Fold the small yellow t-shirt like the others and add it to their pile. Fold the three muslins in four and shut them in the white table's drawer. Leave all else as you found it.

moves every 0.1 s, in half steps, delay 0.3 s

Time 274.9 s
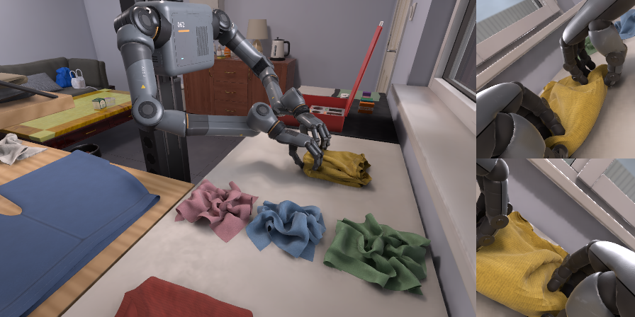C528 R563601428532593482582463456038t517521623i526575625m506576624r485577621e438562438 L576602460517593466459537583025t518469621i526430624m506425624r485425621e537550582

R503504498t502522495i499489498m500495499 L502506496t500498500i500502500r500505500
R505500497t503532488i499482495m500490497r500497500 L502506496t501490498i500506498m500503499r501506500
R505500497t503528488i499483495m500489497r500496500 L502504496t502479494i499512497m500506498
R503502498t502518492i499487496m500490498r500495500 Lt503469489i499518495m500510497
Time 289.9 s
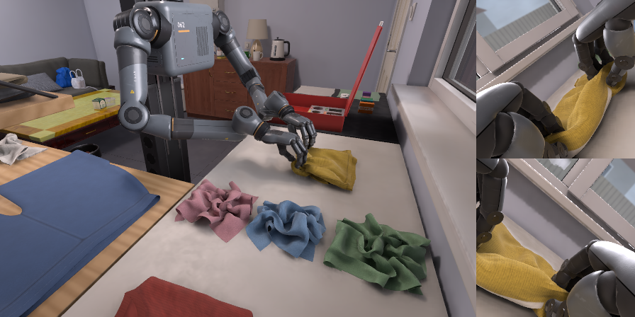C528 R554600430542588478579453460001t518545620i525563625m506563625r487557622e425567443 L567601462526588461451547573002t518457621i525438625m506439625r487446621e522563586

Rt499486503i500501500m500500499r499506500 Lt499509502i500501499m500499499r499494500
R498500501t499487502m500501499 Lt499510501i500498499m500497499r500495500
Rt499491501 L498500501t499508501i500497500
Rt500498500 Lt500503500i500498500
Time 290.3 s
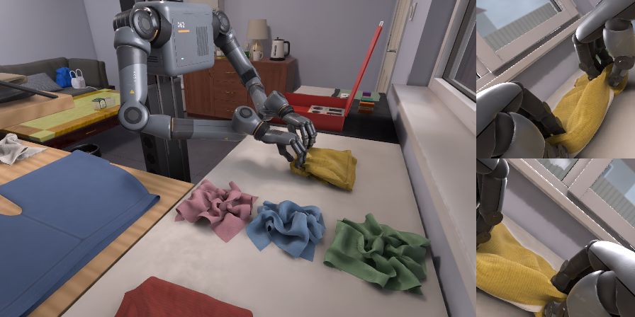C528 R553600430542588478579453460006t517538623i525560625m506561625r486560621e425567443 L567601462526588461451547573007t517463623i525440625m506440625r486441621e522563586

Rt500499500i500502500m500502501r500502500 Lt500502500i500497501m500498501r500497500
Ri500503500m500503501r500503500 Li500497500m500498500r500497500
Rm500502500 Li500498500m500498500
hold
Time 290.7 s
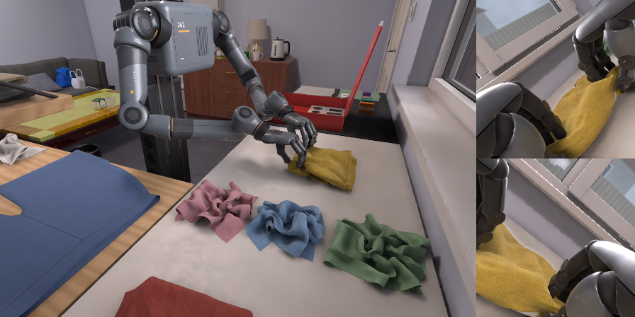C528 R553600430542588478579453460018t517529624i525563625m506563624r486564621e424567443 L566601463526588461451547573018t517471624i525437625m506437624r486437621e521563586

R498498501t500499500i500501500m500502500r500501500 Lt500502500i500498500m500497500r500498500
Rt500497500i500503500m500503500r500502500 L498500501t500503500i500497500r500497500
Rr500502500
hold
hold
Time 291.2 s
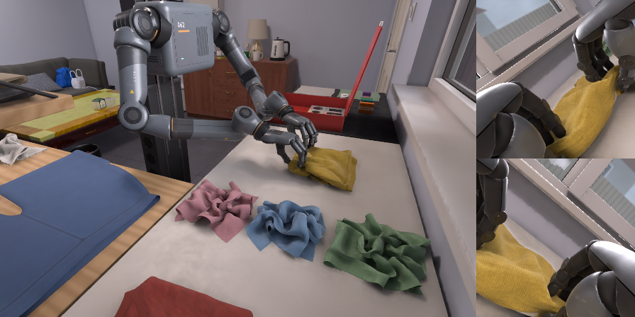C528 R553600430542588478579453460021t517528624i525566625m506566625r486566621e424567443 L566601463526588461451547573023t517473624i525434625m506434624r486434621e521563586

hold
Rt500499500i500501500m500502500r500502500 Lt500502500i500498500m500497500r500498500
Rt500498500i500502500m500503500r500503500
R498500501 Li500498500r500498500
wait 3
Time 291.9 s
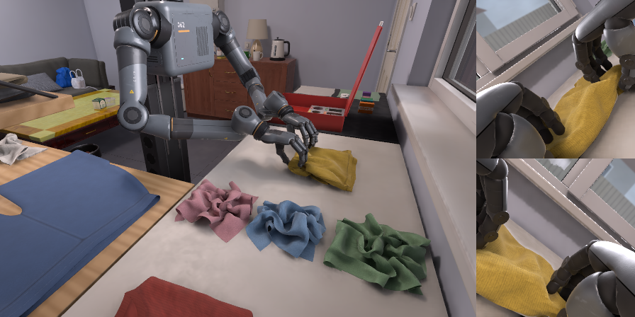C528 R553600430542588478579453460029t516524624i526570625m506570625r485571621e424567443 L566601463526588461451547573030t516476624i526430625m506430624r485430621e521563586

Rt500498500i500501500m500501500r500501500 L498498501t500502500i500498500m500498500r500498500
R490496503i500502500 L493496509
R481492507i500501500e483494491 L486492515e500496519
R476488507t500498500i500502500m500502500r500502500e480494491 L483488518t500502500i500499500m500499500r500498500e499494522
R478488506 L484488516t500503500i500498500m500498500e496496521
R479490508t500497500i500503500m500503500r500503500 L485490518i500498500m500498500r500498500e496498521
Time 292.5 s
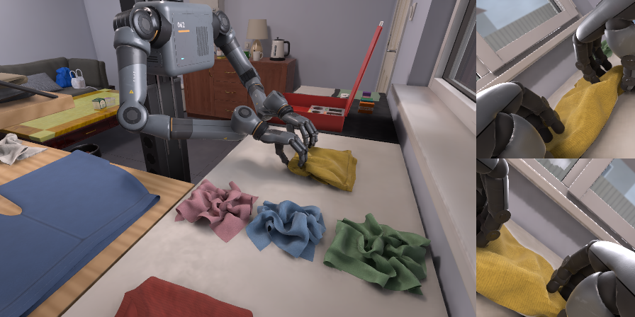C528 R551600431542588478579453460033t516522624i526572625m506571625r485572621e422566442 L565601464526588461450547573034t516478624i526428625m506428624r485428621e521562588

R481488507501500502500 L487488517e500494519
R489474497504498507500 L498474513506496506500i500499500m500499500
R500462488507496515500 L510462508513490511500
R506456482509496518500 L516456507516490511500
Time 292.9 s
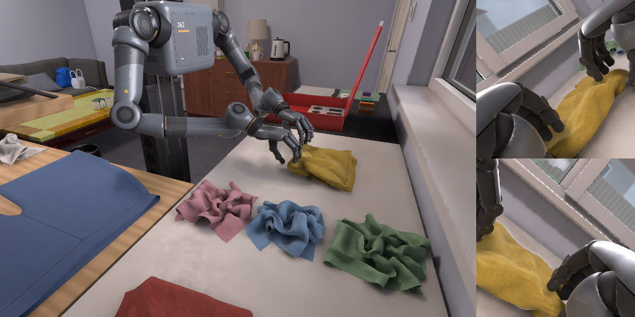C528 R547597432542588478579453460037t516520624i526574625m506574625r485574621e418566442 L562598468526588461451547573038t516480624i526426625m506426624r485426621e521562593

R507456484509494518500 L516456507516490511500
R505454485509494518500 L514454508517490513500
R509456483509496518500t501501500i500499500m500499500r500499500 L518456506516488511500t501499500i500501500m500501500r500501500
R530474473506494517500 L536474494513488511500
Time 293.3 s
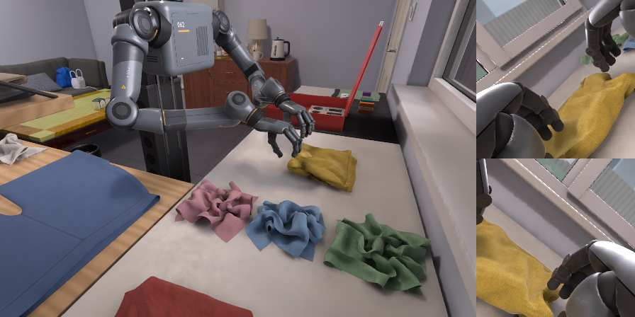C528 R546589430533593485584464460039t516519624i526575625m506575625r485575621e421559432 L564590470522593471443537573039t516481624i526425625m506425624r485425621e530555592

R553496464504492514500t500502500r500498500 L557496482512486512500t500498500i500502500m500502500r500502500
R564508459506494513500i500498500m500499500 L569504475509484511500t500495499i500502500m500501500e529482447
R565508456506494513500t500502500i500498500m500498500r500498500 L571504474509484511500t500498500i500502500m500502500r500502500
R563504457503492512500t500505499i500497499 L568504478509486511500t500496500i500502500m500501500
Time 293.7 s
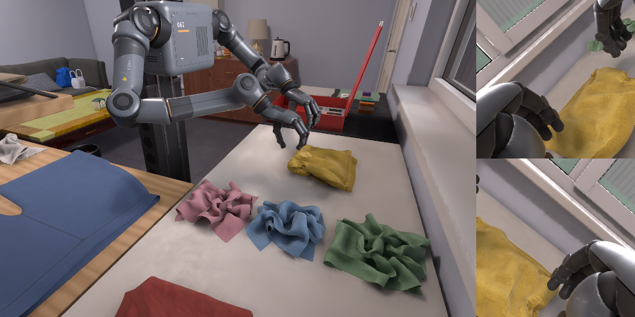C528 R550582426521597491590477463038t517520624i526574625m506574625r485574621e432553425 L570583471516597483433523571038t517480624i526426625m506426624r485426621e537550585

R561506458503492512500t500502500i500498500m500497500r500498500 L567502479508486509500t501492499i500505499m500503500r500502500
R562508456503494512500t500504500i500497500m500499500 L568502478508484509500t500498500i500502500m500501500
R563506457503494512500t500501500i500499500m500498500r500498500 L567504476508484509500t500501500m500502500r500502500
R563506457503494512500t500504499i500498499 L567506476510484508500
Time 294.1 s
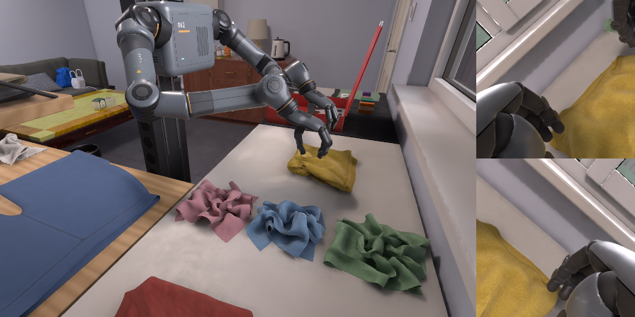C528 R564584417511599496594488467032t517523623i526571624m506572625r485572621e448546424 L585584466508599491424512564031t517476624i526429625m506428624r485428621e542546572

R558504460503494510500t500499500i500499500 L564504478510486508500
R535502477501496506500i500500501 L539502488t500501500
R511500491i500501501 L512500497500498500500
hold
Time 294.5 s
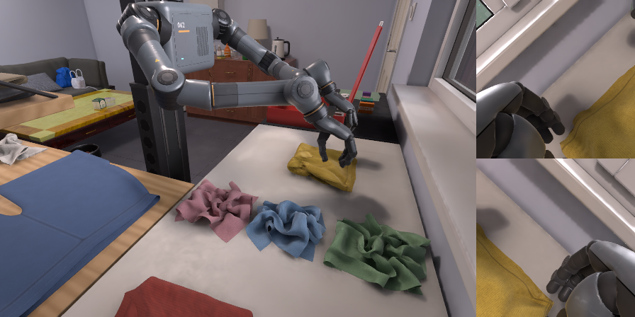C528 R578585407501600500596499472027t517526623i526569624m506570625r485570621e467536428 L600585461501600499416502555029t517475623i526430625m506430624r485430621e544540557

hold
hold
hold
R500502500
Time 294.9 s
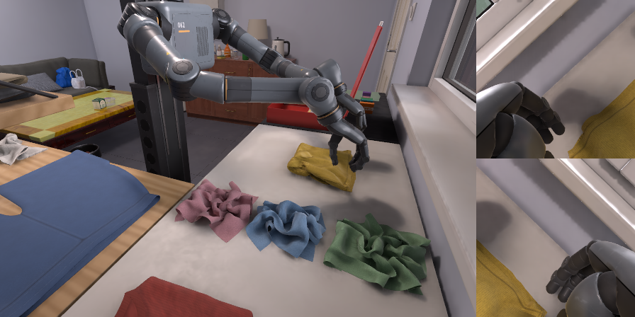C528 R580585405499600500596501473029t517524624i526570625m506570625r485570621e469535429 L603585460500600500415500553029t517476623i526430625m506430624r485430621e544539555

L500500500
hold
R500500500
hold
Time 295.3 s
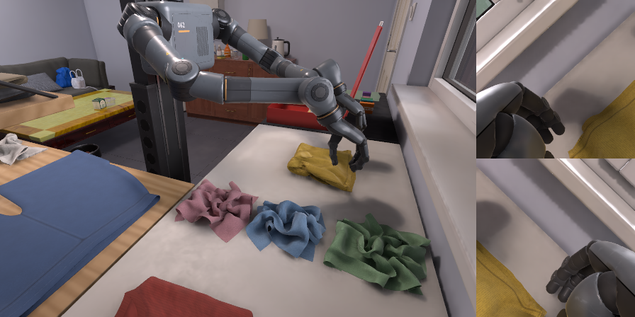C528 R581586405499600500596501473029t517524624i526570625m506570625r485570621e469535429 L603586460500600500415500553029t517476623i526430625m506430624r485430621e544539555

hold
R502514499i500499500m500499500 L500514500500498500500i500501500
R504528500499502498500t500501500r500499500 L501530497500496500500r500501500
R506534499499504498500 L501538495500496500500t500496500i500502500m500501500
R508534498500504500500r500499500 L500538493500496500500t500499500i500501500
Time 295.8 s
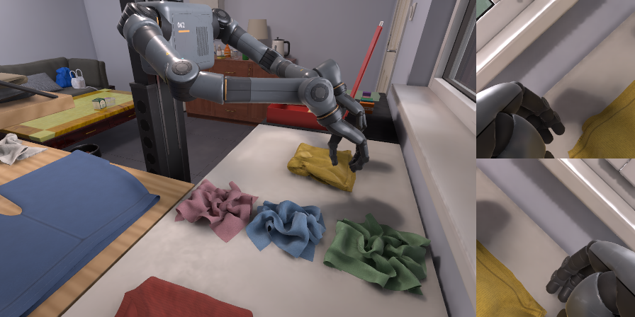C528 R581586405500600500596501473029t517524624i526570625m506570625r485570621e470535429 L603586459500600500415500553029t517476623i526430625m506430624r485430621e544540555

R508534498500504500500 L501538495t500496500i500503500m500501500
R507534500500504500500i500499500m500499500r500499500 L500538496500498500500t500501500i500501500m500499500e494502487
R506532499499504498500 L501536497500496500500i500499500m500501500
R506528499 L501532495498496501500i500499500
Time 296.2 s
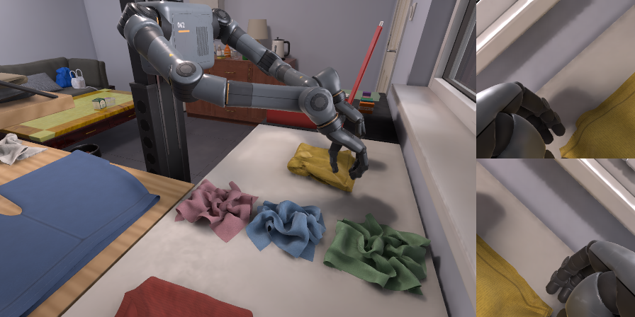C528 R582594405500600500596500471027t517525624i525569625m506569625r485569621e472537433 L604594458500600500413500550026t517474623i525432625m506431624r485431621e541542552

R503518501500502500500 L500520496
hold
R500500500
hold
